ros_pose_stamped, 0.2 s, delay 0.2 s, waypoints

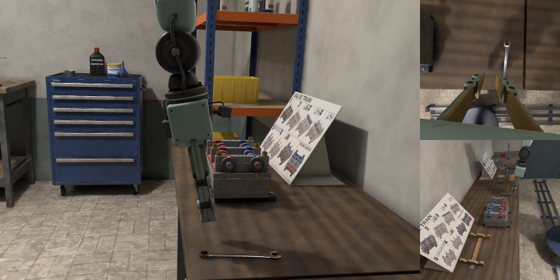R -96 -646 87, -4 -20 -98, -99 11 1, 36. Base. Camera -879 -543 427, 96 -13 -23, -12 -99 3
pose: {position: {x: -0.0965, y: -0.6457, z: 0.0873}, orientation: {x: 0.665, y: -0.740, z: 0.062, w: 0.080}}
gripper: {position: 0.0360}
base: {forward: 0.0000, left: 0.0000, turn_left: 0.000}

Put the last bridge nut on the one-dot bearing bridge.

pose: {position: {x: -0.1489, y: -0.6297, z: 0.0630}, orientation: {x: 0.680, y: -0.733, z: 0.006, w: 0.010}}
base: {forward: -0.0004, left: 0.0000, turn_left: 0.000}
